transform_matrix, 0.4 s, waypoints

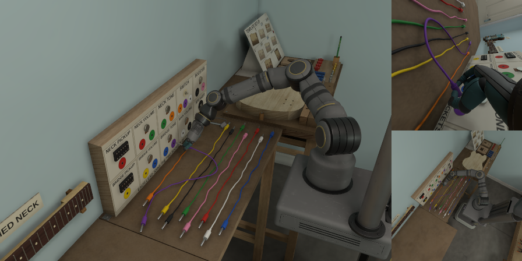R 575 -32 37, 50 1 -86, -3 100 0, 2, tips 13 28 90, 15 48 92, 5 37 53. Base. Camera 65 917 797, 37 -76 -53, -90 -43 -2
matrix: -0.863 -0.033 0.504 0.575 -0.031 0.999 0.013 -0.032 -0.504 -0.004 -0.863 0.037; gripper: 0.002; thumb: 0.013 0.028 0.090; index: 0.015 0.048 0.092; middle: 0.005 0.037 0.053
base: 0.000 0.000 0.000

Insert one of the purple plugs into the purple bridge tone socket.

matrix: -0.903 0.007 0.429 0.578 0.005 1.000 -0.006 -0.033 -0.429 -0.004 -0.903 0.033; gripper: 0.000; thumb: 0.016 0.044 0.081; index: 0.019 0.031 0.081
